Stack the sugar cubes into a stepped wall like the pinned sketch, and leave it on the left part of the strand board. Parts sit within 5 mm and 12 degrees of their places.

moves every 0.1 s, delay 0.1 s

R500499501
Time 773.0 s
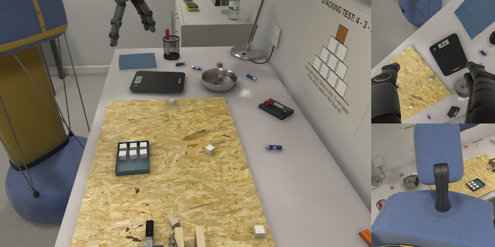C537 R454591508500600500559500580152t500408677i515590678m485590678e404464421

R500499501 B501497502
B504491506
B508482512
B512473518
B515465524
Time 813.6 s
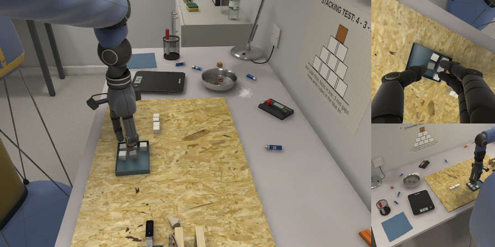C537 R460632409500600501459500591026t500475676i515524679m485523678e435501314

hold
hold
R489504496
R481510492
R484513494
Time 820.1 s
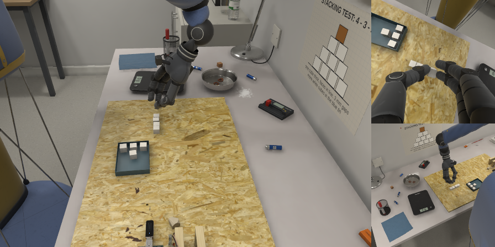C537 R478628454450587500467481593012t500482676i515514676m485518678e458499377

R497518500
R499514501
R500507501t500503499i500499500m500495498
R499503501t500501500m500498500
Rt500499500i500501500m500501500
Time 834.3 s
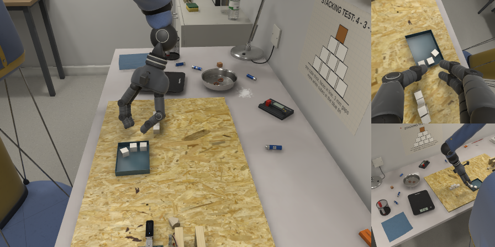C537 R464630424467587463410482539026t500475677i515524678m485524678e454483385

R484500469500529501500e494515434
R486500474500524501500
R489499481500517501500
R494499491499510500500
hold
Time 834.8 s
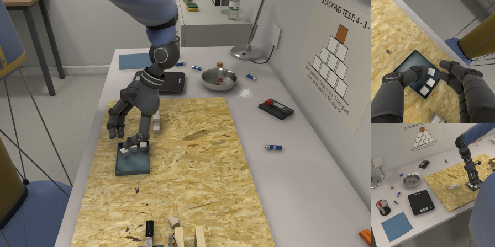C537 R457631410454587481435481573026t500475677i515524678m485524678e450490353

R499499502
hold
R499500500
R499506500
R499512502501501500500
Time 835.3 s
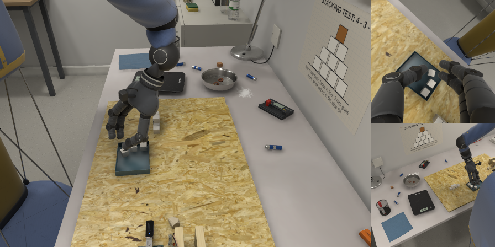C537 R457631410454587481436482574026t500475677i515524678m485524678e450490351

R499516502
R499517501500501500500t500504500i500496500m500496500
R498515501t500505500i500495500m500490500
R499511501t500505500i500495500m500495500
R499505501t500505500i500495500m500499500
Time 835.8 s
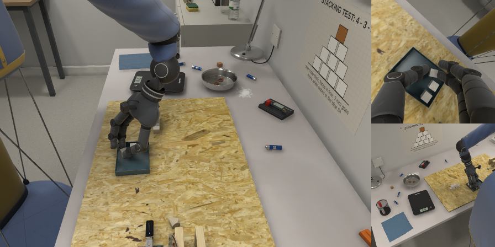C537 R456640410453586482437481575018t500479677i515520678m485519678e452498351

R499502501t500501500i500499500m500499500
Rt500502499i500499499m500496499
Rt500502499i500499499m500494499
hold
Rt500504499i500498500
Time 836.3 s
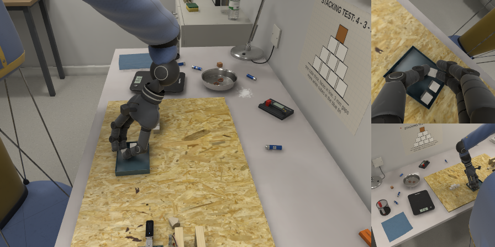C537 R456641410453586482437481575014t500481676i515517677m485518678e452499351

R499497501
R499489501m500495499
R500480502500499500500i500498500m500494498e497485502
R502473507500490500500t500504499m500493498e500476521
R506470513500479500500e502469540
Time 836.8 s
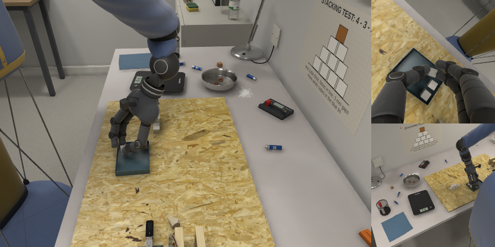C537 R457636410454587481435481573012t500482676i515515677m485518679e451495351

R512476522500473500500t500505498i500499499e504471556
R516484528499472500500
R518492530499471500500t500506498m500493497
R518496531500470500500t500505498m500492497
R518498531500471499500
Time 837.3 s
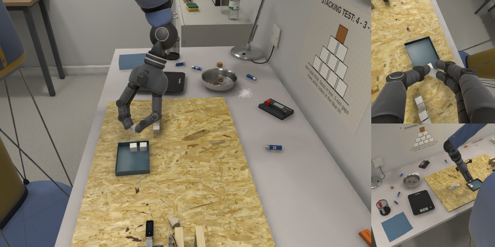C537 R465627423469586461407480531011t500482676i515513676m485518679e453481380

R517498531500471499500e495488556
R517499531500471499500
R518499530500472499500
R515499525501477499500
R510499518501482499500e498501516
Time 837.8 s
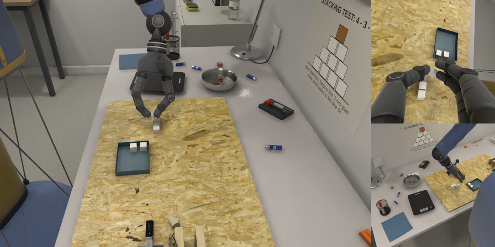C537 R476626438493586450404480480011t500482676i515513676m485517678e450475409

R505499510500490499500e501504505
R501499503500497500500
hold
hold
R499507498501500499500
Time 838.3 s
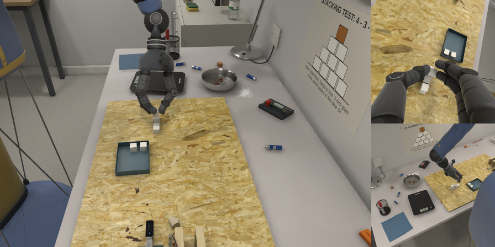C537 R479626442499586450407480468011t500482676i515513676m485517678e450476413

R499516497
R499520498500501500500
R499519502
R499514503
R498508502t500504499m500494498e505514497
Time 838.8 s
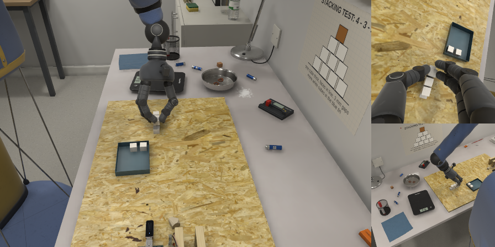C537 R479636442499587450407481468011t500482676i515513676m485517678e452482414

R498503501t500501499m500498499e504511495
R499501500t500499500i500501500m500501500e502505497
R499501500t500498500i500503500m500502500e502505499
Rt500497500i500504500m500503500e501503500
Rt500496500i500505500m500504500
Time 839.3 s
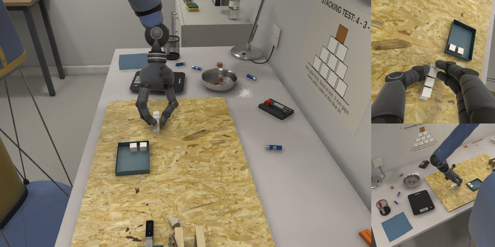C537 R479637442499587450407481468014t500480676i515515676m485519679e454486412

Rt500495500i500506501m500505500
Ri500506501m500503500
R499497500
R499491500i500503501
R499484499501499500500
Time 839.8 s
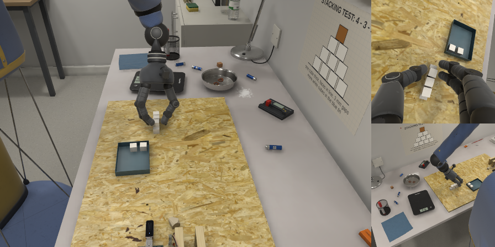C537 R479637442499587450407481468026t500475676i515522677m485524679e453485413

R496483493504492500500
R494486486508486500500
R491491481511482501500
R489495479512481503500
R489497478512480504500
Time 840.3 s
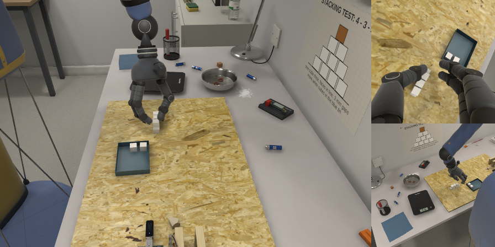C537 R476631436509592462417486446026t500475676i515523678m485524679e451475398

R489499478512480504500
R489499478512480505500e490494437
R489500477511479507500e488496437
R490501477511479508500e486500437
R490501477511479508500e484504437
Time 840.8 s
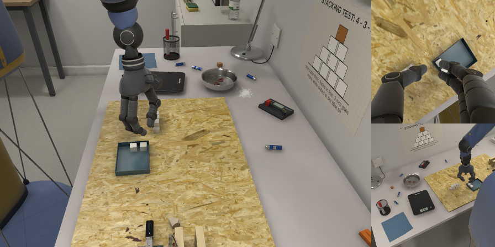C537 R470631424509599486446494416026t500475676i515523678m485524679e446469365

R491500479509481508500e486514440
R492500484507485507500e490522447
R496500492504492504500e495517468
R499500498
hold
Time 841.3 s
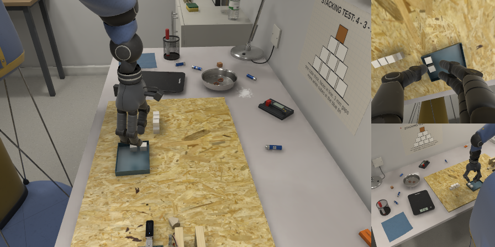C537 R466632415501600501470501405026t500475676i515523678m485524679e439474338

hold
R502505500e503516493
R505511500499499501500e506528487
R504513500e507526493
R501512501500500500500e505516498
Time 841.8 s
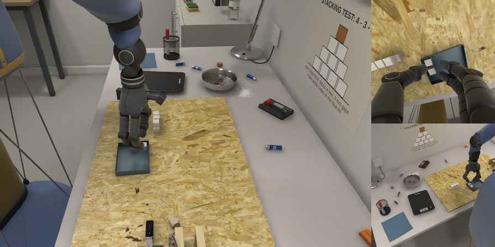C537 R468635415499600500471500404026t500475676i515523678m485524679e440481335

R498509502
R498505501
R500501499
R500500497
R500499494e497506490
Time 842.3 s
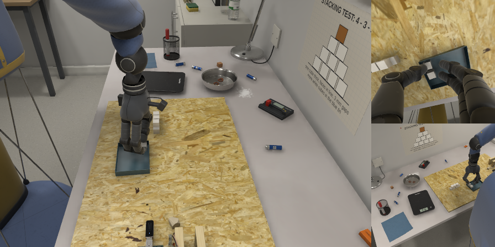C537 R468639415500600500471500404026t500475676i515523678m485524679e442485335

R500499491e496511484
R500499490e495513481
R500499490e495511483
R501499490e495508486
R501498491
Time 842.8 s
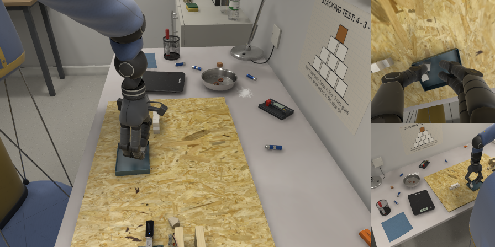C537 R468639409500600501471501404026t500475676i515523678m485524679e439489327

R500496494
R499492500
R499487511
R499484520
R500489516
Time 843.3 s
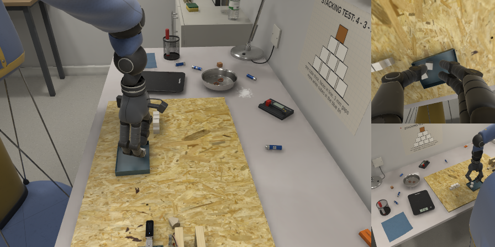C537 R468635410500600501471500404026t500475676i515523678m485524679e438488325

hold
hold
hold
R497504500500507500500
R495508501499513500500
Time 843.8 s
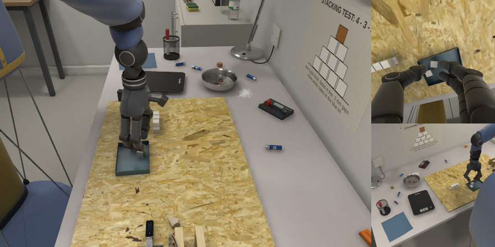C537 R469634412500600500470500405026t500475676i515523678m485524679e439487328

R496511501499514500500
R498511501500512499500t500504500i500496500m500495499
R498512500500507499500i500495500m500494499e503511500
R498511500t500504500i500495500m500494500
R499507501500500500500t500504500i500495500m500495500
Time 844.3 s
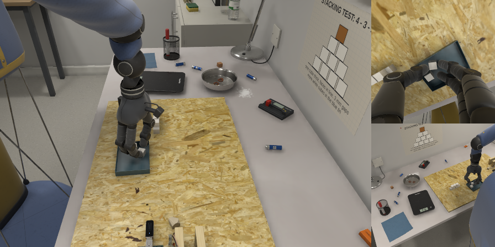C537 R467641412500600500451500413019t500478676i515520678m485520678e440492328

Rt500504500i500495500m500496500
Rt500501500i500499500m500499500
Rt500502499i500498499m500499499
Rt500505498i500496498m500497499
hold
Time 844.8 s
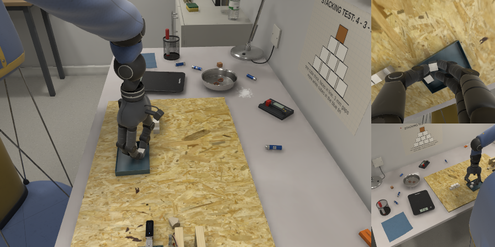C537 R467642412500600500451500413014t500480676i515518678m485515677e441494328

Rt500505498i500495498m500497499
Ri500494498
R500499502
Rt500504499
hold
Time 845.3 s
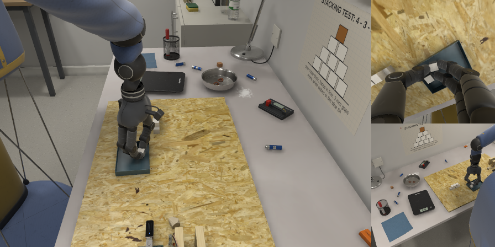C537 R467642412500600500451500413011t500482676i515518678m485512677e441494328

hold
R499489501
R500478502
R501465507500497500500
R502460515500494500500e495472508
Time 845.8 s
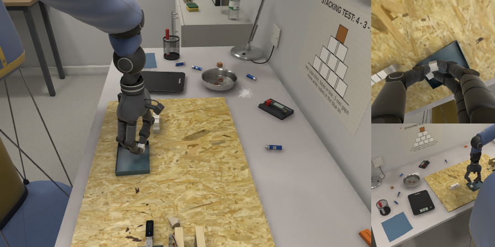C537 R467636413500600500452500412011t500482676i515518678m485512676e440491327

R504465529500493500500
R506476543499492500500
R508488549499492501500
R508495552500492501500e517499543
R507499551501492500500
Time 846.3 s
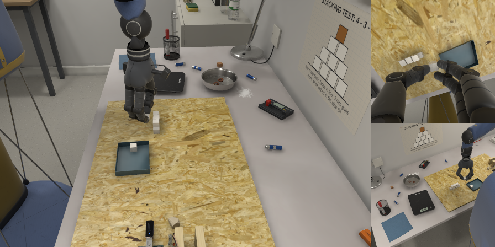C537 R471623432499600500465499406011t500482676i515518678m485512676e443481342

R506499547500492499500
R504499535500494499500
R503498525501496500500
R501498513
hold
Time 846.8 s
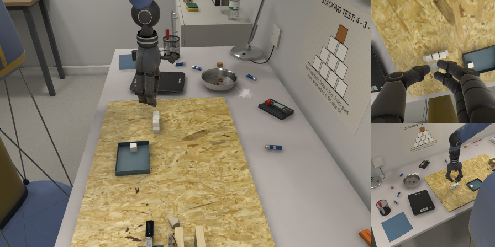C537 R474623452499600500476500403011t500482676i515518678m485512676e450482361

R500499501500500499500
hold
R499501501
R501508501
R503516501
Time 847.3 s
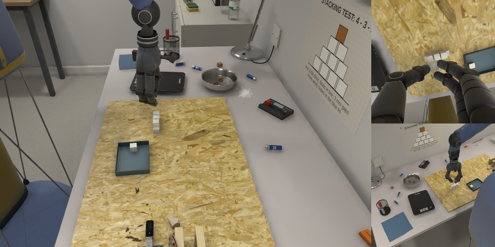C537 R474623452500600500476500403011t500482676i515518678m485512676e450482362

R502519501
R500518501e505513504
R500513501e503508503
R499508501t500503499i500495498
R498504501t500501500i500498500
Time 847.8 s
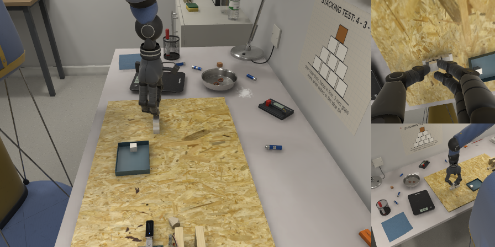C537 R475633452500600500476500403011t500482676i515518678m485512676e452488364

R499501501t500499500i500501500m500501500
Rt500498500i500502500m500503500
Rt500497500i500504500m500504500
Rt500496500i500505500m500505500
Rt500496500m500507501
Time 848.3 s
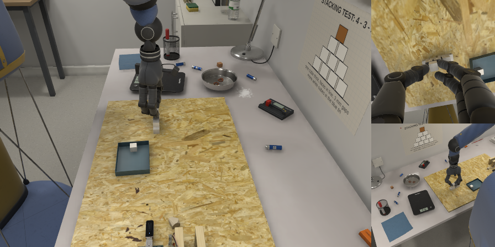C537 R475634452500600500476500403017t500479676i515521678m485515676e453489364

Rt500497500m500507501
R499498501t500498500
R499491501m500503501
R499484499500501500500m500502501
R495484487500509500500
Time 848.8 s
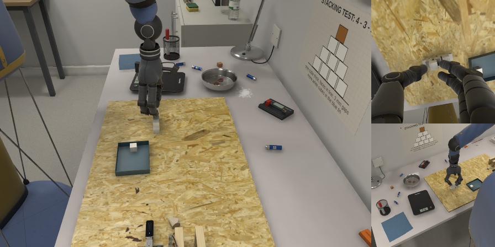C537 R475631452500600500476500403026t500475676i515524678m485523678e452488363

R491488474500518500500
R489495465500522500500
R488501462499524500500
R487505462499524501500e490507464
R487506463499524501500e489507465
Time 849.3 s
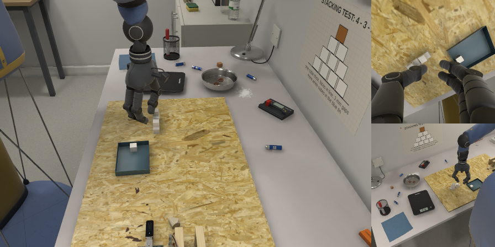C537 R470628435500600500442501418026t500475676i515524678m485523678e447487347

R488506464499523500500e488509465
R488505466499521500500e487510465
R490503473500516500500e488507472
R493502482500511500500
R497501492499506500500
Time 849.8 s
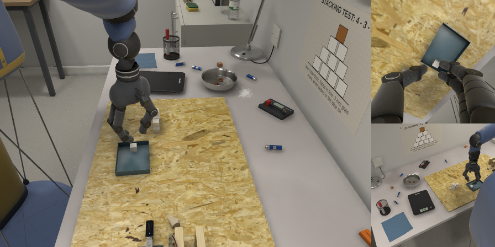C537 R464631417500600501416501445026t500475676i515524678m485523678e440490328

hold
hold
R499498501
hold
hold
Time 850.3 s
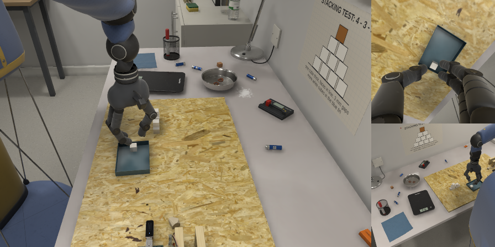C537 R464632416500600500415500448026t500475676i515524678m485523678e439491327

R499506501
R499513501500501501500
R499517501
R499517500t500504500i500495500m500496500
R498514500i500494500m500495500
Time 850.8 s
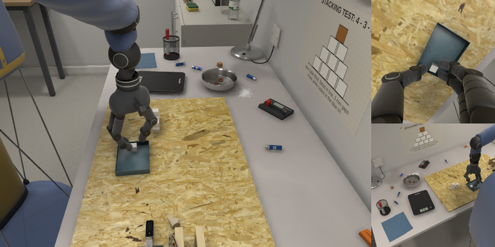C537 R464638416499600500414499449026t500475676i515524678m485523678e441495327

R498510501500500499500t500504500i500494500m500495500
R499506502t500504500i500494500m500495500
Rt500504500m500495500
Rt500499500i500499500m500499500
Rt500502499i500498499m500497499
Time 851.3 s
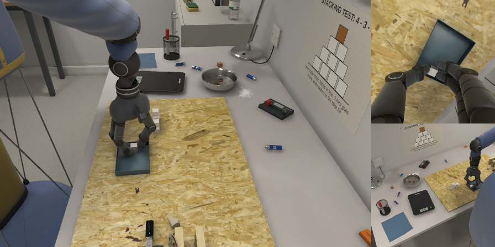C537 R463642416500600500414500449014t500481677i515515678m485518679e442499327

Rt500505498i500497498m500495498
Rm500496498
R499498501t500506498i500497499m500495498
R499491501
R500481501t500504499m500494498
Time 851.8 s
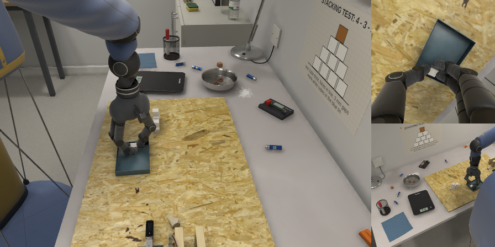C537 R463642416500600500414500449011t500482676i515512677m485518678e442499327

R501470504500501500500e494479499
R503464509500502500500e494474502
R508465520500503500500
R514472531
R518484540499502501500
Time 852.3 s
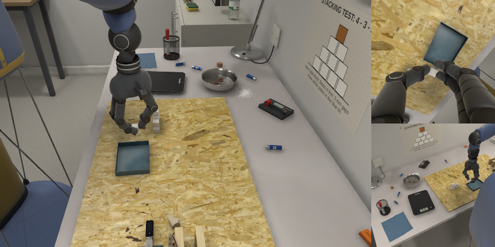C537 R466625422501600501413501452010t500482676i515511676m485518678e440488329

R519493543499503501500
R517497542500503500500e516503537
R515498537500503499500e513503533
R511499528e509503523
R507499520
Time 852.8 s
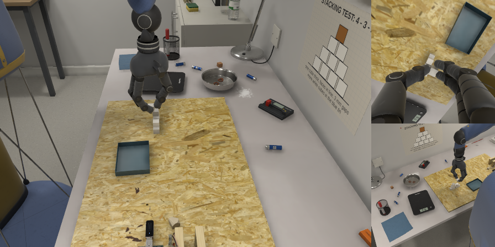C537 R476623443499600500410499456010t500482676i515511676m485518678e448487349

R504499511
hold
hold
hold
R501507495
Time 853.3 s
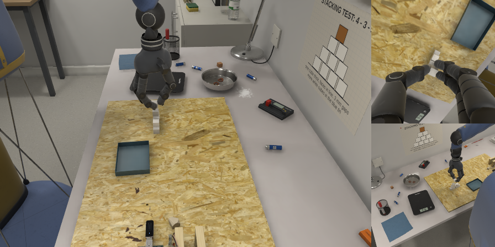C537 R477623446500600500410500456010t500482676i515511676m485518678e450488354

R503516490501500500500
R502520493
R500518499
R498514503
R499508503t500503499m500495498
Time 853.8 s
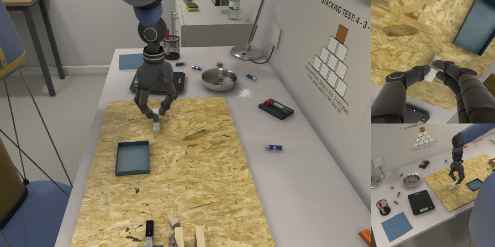C537 R478632443500600501410500456010t500482676i515511676m485518678e451494351

R499503501t500501500m500498500
Rt500499500i500501500m500501500
Rt500498500i500503500m500503500
Rt500497500i500504500m500504500
Rt500496500i500505500m500504500
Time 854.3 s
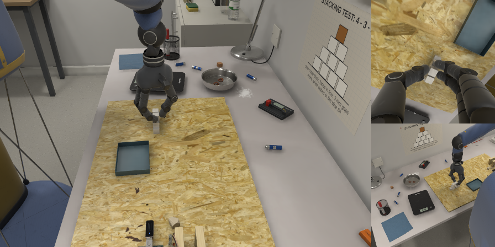C537 R478633444500600501410500456014t500480676i515513676m485520678e452496352

Rt500496500i500508501m500504500
Rt500497500i500508501
R499498501t500498500i500506501
R499492501
R500483501
